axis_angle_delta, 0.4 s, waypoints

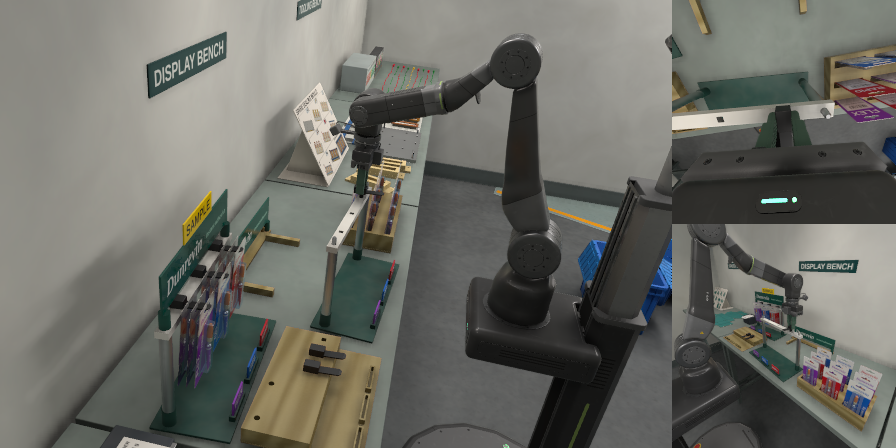R 504 -131 260, -1 0 -100, -6 -100 0, 20. Base. Camera 333 1250 880, 14 -87 -47, -97 -21 10

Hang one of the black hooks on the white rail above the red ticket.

position: 0.0 0.0 -1.4; rotation: 0.00 -0.73 0.69 0.7; gripper: 0.0
base: 0.0 0.0 0.0
